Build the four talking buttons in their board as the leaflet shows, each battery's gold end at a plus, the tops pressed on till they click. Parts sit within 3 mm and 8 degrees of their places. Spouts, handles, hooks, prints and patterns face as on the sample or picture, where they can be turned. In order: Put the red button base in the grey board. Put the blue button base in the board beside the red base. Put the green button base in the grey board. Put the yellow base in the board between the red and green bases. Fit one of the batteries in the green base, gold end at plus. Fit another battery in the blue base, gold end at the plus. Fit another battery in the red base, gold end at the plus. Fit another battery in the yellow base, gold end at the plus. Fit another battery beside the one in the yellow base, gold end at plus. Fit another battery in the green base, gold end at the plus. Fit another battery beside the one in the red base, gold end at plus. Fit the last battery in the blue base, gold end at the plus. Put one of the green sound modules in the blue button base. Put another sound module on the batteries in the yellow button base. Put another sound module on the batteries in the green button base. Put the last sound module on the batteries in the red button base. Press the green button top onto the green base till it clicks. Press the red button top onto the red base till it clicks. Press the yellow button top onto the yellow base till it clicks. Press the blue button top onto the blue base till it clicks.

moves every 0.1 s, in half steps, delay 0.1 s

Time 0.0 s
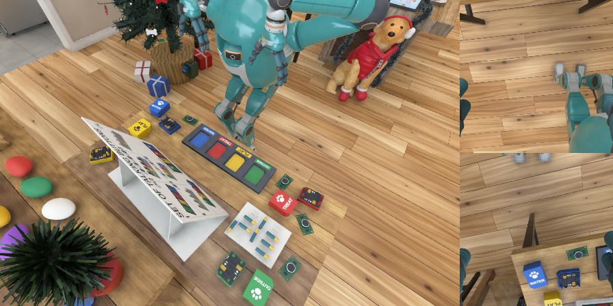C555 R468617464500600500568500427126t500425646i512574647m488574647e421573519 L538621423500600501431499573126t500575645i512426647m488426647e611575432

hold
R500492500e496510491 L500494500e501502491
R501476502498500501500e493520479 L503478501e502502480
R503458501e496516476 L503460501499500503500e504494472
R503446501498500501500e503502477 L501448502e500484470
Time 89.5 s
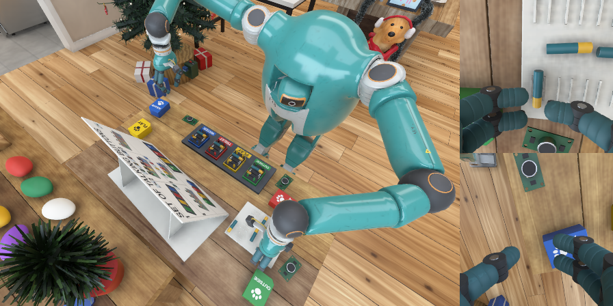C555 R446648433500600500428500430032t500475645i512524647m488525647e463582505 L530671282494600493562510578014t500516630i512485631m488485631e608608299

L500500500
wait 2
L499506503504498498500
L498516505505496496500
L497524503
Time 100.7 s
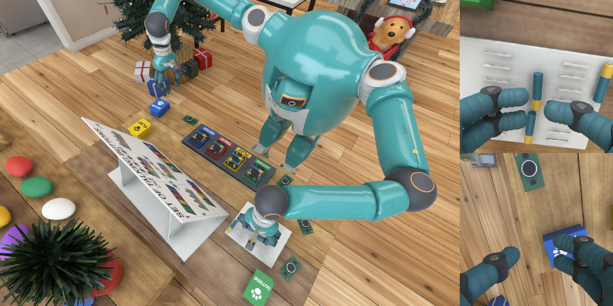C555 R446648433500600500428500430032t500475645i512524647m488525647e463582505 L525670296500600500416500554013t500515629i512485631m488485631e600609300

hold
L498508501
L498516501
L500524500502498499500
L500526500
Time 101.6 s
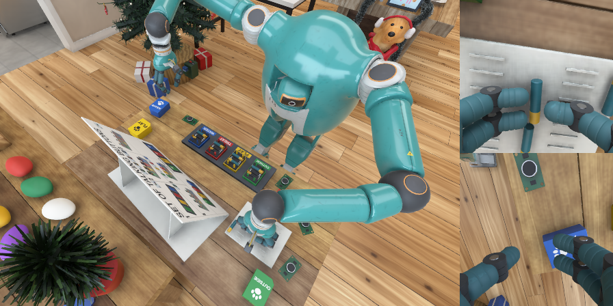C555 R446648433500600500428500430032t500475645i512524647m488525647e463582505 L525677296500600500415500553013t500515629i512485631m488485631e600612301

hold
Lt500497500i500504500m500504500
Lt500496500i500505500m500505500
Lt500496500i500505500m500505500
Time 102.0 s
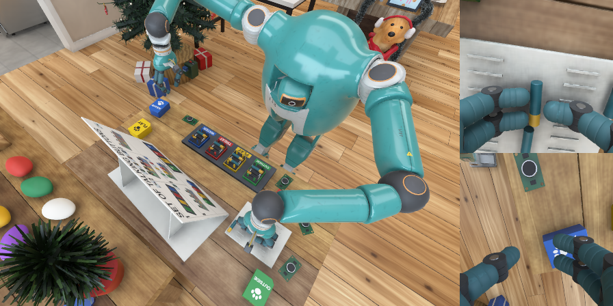C555 R446648433500600500428500430032t500475645i512524647m488525647e463582505 L525677296500600500415500553007t500512629i512489631m488488631e600612301

L500502500t500496500i500505500m500505500
Lt500501500i500501500m500505500
Lt500500499i500501499m500501499
Lt500497498i500502498m500502498
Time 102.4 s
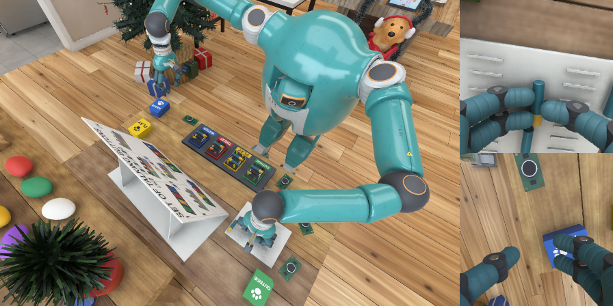C555 R446648433500600500428500430032t500475645i512524647m488525647e463582505 L525677296500600500415500553005t500513630i512491631m488491631e600612301

Lt500495497i500504498m500503498
Li500503498m500503498
Lt500495497i500504498m500504498
hold
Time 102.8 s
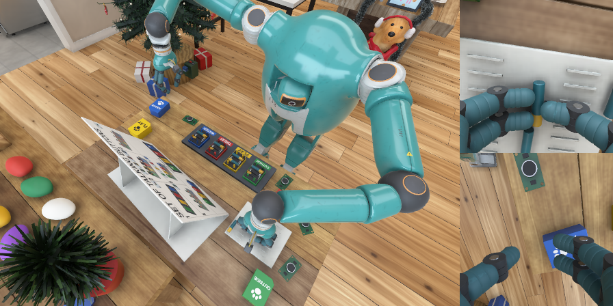C555 R446648433500600500428500430032t500475645i512524647m488525647e463582505 L525677296500600500415500553005t500512629i512490630m488491631e600612301

hold
L500494500
L501486502500498500500
L499472513500488500500
L500460530499474498500
L501450558501450493500
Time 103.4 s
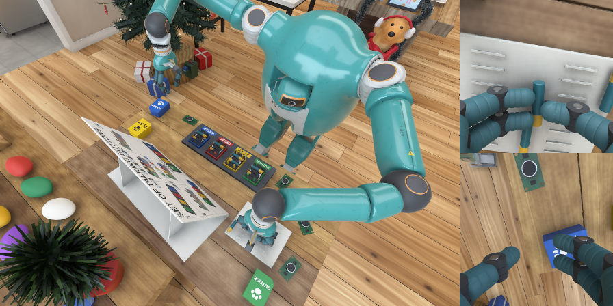C555 R446648433500600500428500430032t500475645i512524647m488525647e463582505 L525673298500600500412500548005t500512629i512491630m488491631e600610300

L501446584502428490500
L500452598504418490500
L501460600506416489500
L502478599509416490500
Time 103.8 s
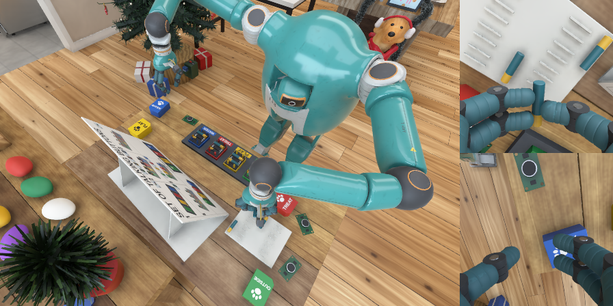C555 R446648433500600500428500430032t500475645i512524647m488525647e463582505 L526663316506600503400506497005t500512629i512491630m488491631e596607301

L503492596510414492500e484502504
L503500596511414491500e489506505
L504502592512418493500e493510503
L503512570509438496500
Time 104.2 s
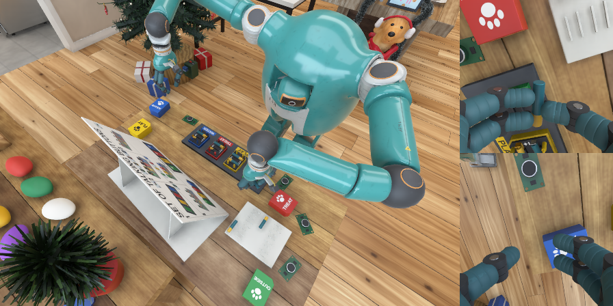C555 R446648433500600500428500430032t500475645i512524647m488525647e463582505 L527661337507599514421514440005t500512629i512491630m488491631e593608302

L503520542506462498500
L500514520504482498500
L500506506
hold
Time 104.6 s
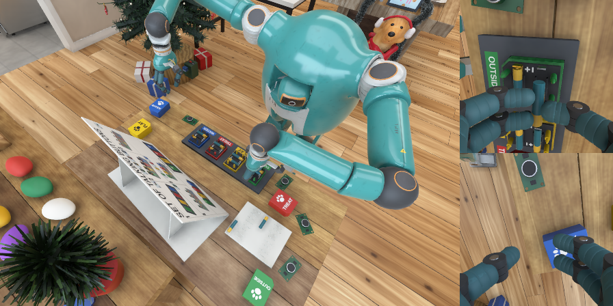C555 R446648433500600500428500430032t500475645i512524647m488525647e463582505 L528664346504598519439517423005t500512629i512491630m488491631e593611302

hold
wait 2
L499500498
hold
L501500497
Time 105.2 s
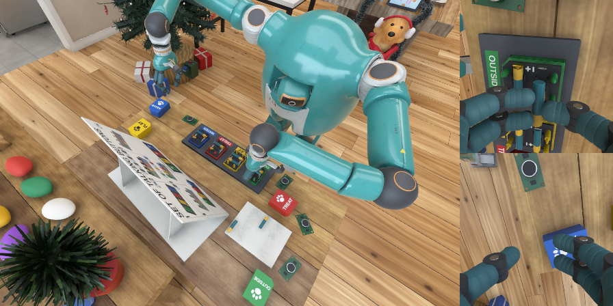C555 R446648433500600500428500430032t500475645i512524647m488525647e463582505 L528664346504598519438518423005t500512629i512491630m488491631e593611302

hold
L500500500
hold
L499508503
L500522504
